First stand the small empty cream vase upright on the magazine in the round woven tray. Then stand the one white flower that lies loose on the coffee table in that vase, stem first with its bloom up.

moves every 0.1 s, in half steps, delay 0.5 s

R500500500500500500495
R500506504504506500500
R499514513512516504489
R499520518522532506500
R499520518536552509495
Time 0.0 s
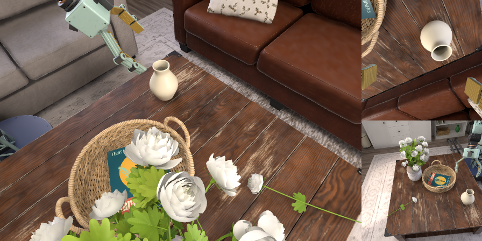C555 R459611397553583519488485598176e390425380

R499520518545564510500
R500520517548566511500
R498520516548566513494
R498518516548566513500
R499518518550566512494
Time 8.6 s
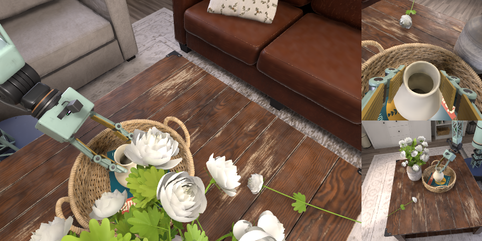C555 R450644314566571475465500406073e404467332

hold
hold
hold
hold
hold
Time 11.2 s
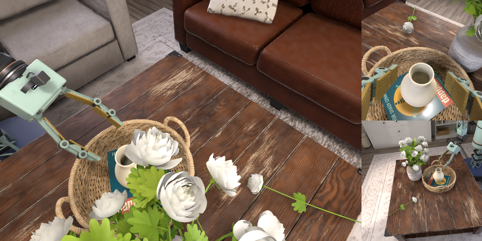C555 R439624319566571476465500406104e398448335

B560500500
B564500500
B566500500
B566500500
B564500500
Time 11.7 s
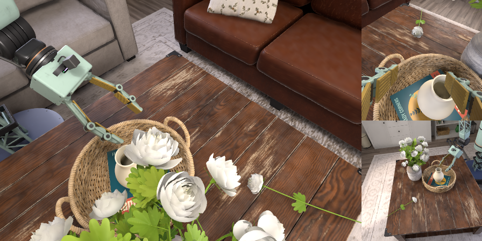C555 R456625336566571476465500406104e415448352

B562500500
B558500500
B552500500
B545500500
B537500500
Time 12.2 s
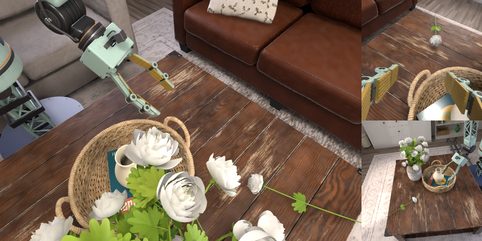C555 R478625358566571475465500406104e435448372

B529500500
B519500500
B510500500
hold
hold
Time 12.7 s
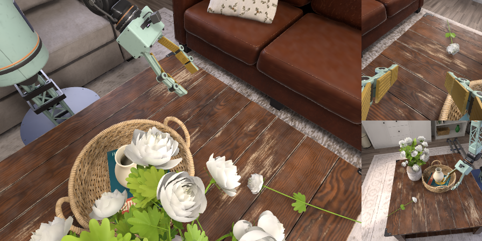C555 R499625379566571475465499406104e459447396

hold
hold
R510506487500500500497
R522516474500500500492
R538528455
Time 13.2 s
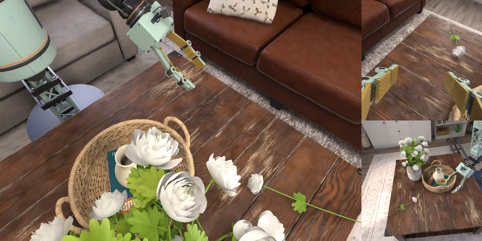C555 R503625382566571475465500406104e462447400

R547534440498500501494
R556540426
R562544423499500503494
R563546421499500503500
R563544421499500503494
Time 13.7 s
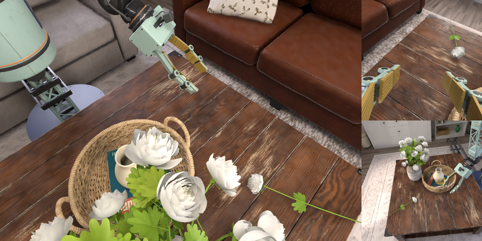C555 R507628377566571475465500406096e462450395

R560544420496500501500
R563542421496500501493
R563544421
R564544418498502501494
R562546419496502501500
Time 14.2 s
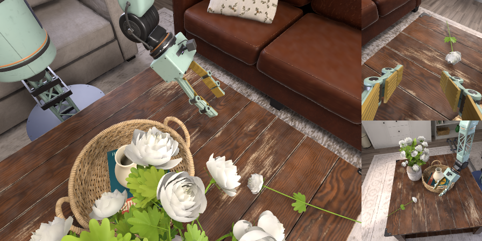C555 R522639359565572474465498406081e462459384

R564544423496500501494
R563544421496500501500
R560544420496502501494
R561544421
R564544423497502499495
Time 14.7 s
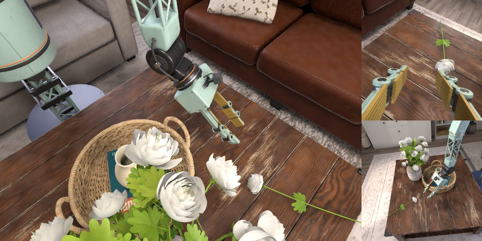C555 R538651338563573473465495407065e462473372

R559542427
R554536435497500499500
R538526450
R526516468497500497500
R511506485
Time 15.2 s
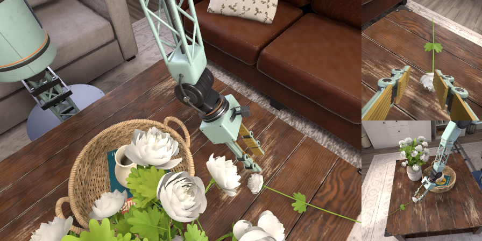C555 R557664315561574471464493407047e462495362

R505502496497502497497
hold
hold
R500500500500500500500
hold
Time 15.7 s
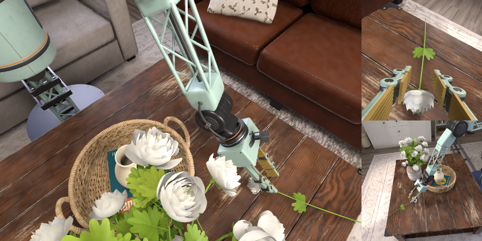C555 R566671303560574471465492407047e461507358

hold
hold
R509512496500500500496
R520526490500500500489
R531544485
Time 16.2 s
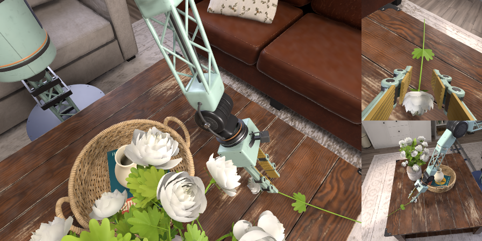C555 R566671303561573470464491407044e461508358

R538546482500500500496
R535544486
R528534489
R522524489
R518522491
R510512494
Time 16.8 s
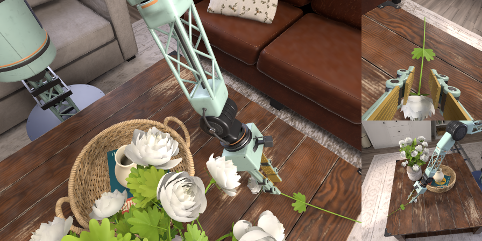C555 R571677301560574470464491407032e462520359

hold
hold
R500500500499500498469
hold
hold
